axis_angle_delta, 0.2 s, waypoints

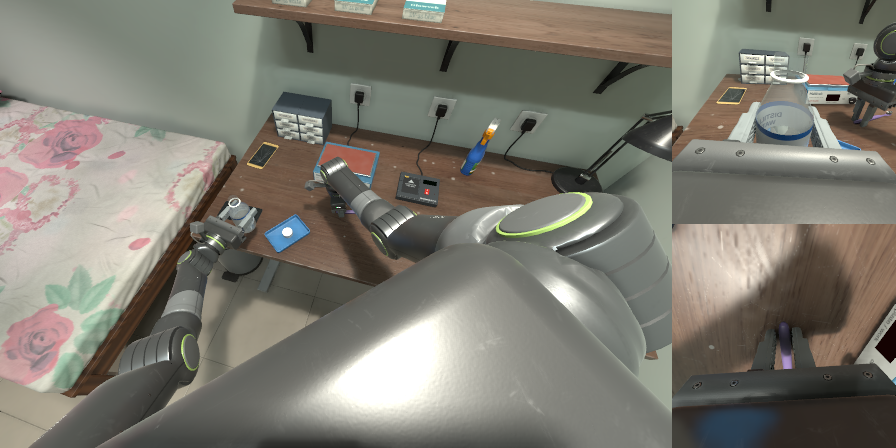R 570 -314 14, -2 -11 -99, 87 -49 3, 20. L 652 -20 131, 58 -81 -5, -82 -58 0, 56. Camera 117 -35 776, 46 -26 -85, -49 -87 0

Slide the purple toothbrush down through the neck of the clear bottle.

right position: 0.0 0.0 0.0; gripper: 1.6
left position: 0.0 0.0 0.0; rotation: -1.00 -0.06 -0.03 0.1; gripper: 5.3
